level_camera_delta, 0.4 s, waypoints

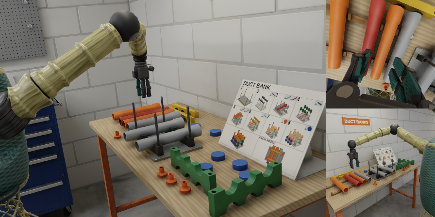R -140 343 1665, 0 100 0, 43 0 -90, 53. Base. Camera 526, -3 25 97, 99 10 0

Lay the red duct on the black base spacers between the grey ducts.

R486589553501500500500 B500500500
